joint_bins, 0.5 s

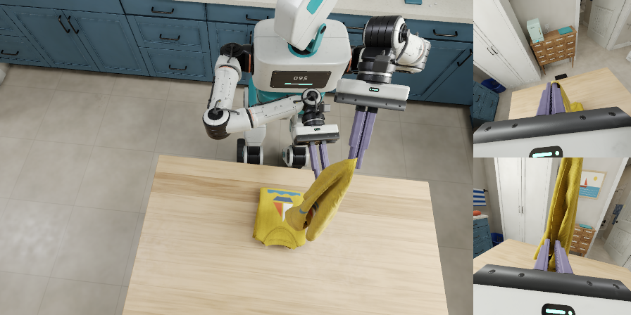R joints 99 11 -83 118 20 -103 88, 536 33 316, 99 9 -14, 9 -100 0, 14. L joints 140 4 -82 46 88 -90 31, 580 32 563, 79 -11 -61, -19 -98 -7, 2. Torso joints 315. Base. Camera 831 -217 1155, -40 0 -92, -1 100 0

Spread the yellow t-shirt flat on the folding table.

128 128 128 127 128 128 128 28 128 128 128 128 128 128 128 0 128 128 128 128
